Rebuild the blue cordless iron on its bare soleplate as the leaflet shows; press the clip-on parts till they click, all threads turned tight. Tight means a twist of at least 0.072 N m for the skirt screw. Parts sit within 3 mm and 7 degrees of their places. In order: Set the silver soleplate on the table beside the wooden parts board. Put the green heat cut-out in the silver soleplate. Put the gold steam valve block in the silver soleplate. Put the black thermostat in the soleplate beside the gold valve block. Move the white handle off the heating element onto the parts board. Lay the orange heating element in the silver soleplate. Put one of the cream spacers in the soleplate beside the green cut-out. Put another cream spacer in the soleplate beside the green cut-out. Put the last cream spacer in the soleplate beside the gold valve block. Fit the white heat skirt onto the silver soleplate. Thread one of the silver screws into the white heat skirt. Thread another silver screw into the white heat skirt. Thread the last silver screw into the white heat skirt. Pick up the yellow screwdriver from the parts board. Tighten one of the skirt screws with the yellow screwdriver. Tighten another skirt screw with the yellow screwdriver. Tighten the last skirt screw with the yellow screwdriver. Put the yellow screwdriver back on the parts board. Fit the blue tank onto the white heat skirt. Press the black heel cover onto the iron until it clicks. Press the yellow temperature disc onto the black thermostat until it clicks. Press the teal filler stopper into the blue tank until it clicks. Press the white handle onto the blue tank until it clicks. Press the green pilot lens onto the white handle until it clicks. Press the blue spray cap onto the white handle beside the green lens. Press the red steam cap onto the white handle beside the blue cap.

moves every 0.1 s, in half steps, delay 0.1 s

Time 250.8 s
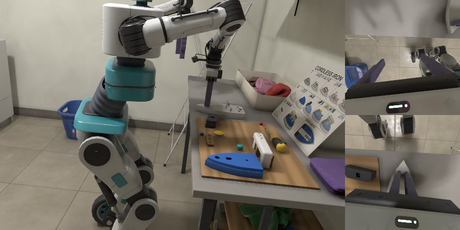C521 R551605561500600500502500600013e548505494 L516564632500600500515500401128e458523672

R500502500500386500500
R500500500502386501500e506514489
R500500500502384501500
R500500500500384500500
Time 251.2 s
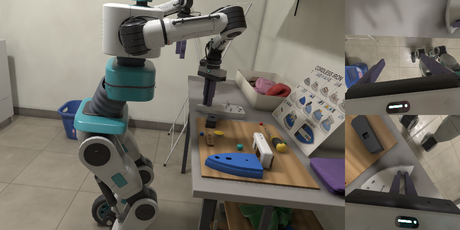C521 R551605561500600500425500566013e550509491 L516564632500600500515500401128e458523672

R500502500500386500500
R500500500500386500500
R500500500500386500500
R500500500500386500500
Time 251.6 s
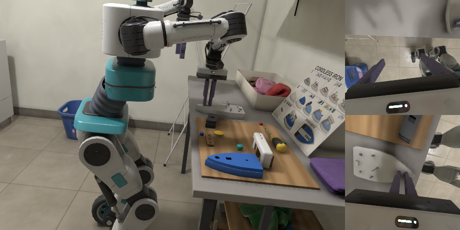C521 R551606561500600500401500484013e551514490 L516564632500600500515500401128e458523672

R500500500500386500500e501506498
R500500500500386500500
R500500500500384500500
R500500500499384502500
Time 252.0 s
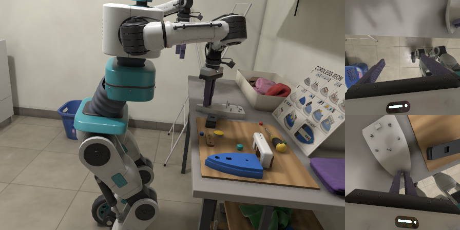C521 R551606561500600500449500414013e552516489 L516564632500600500515500401128e458523672

R500500500499386502500
R500500500500386500500
R500500500500386500500
R500500500500386500500e501504496
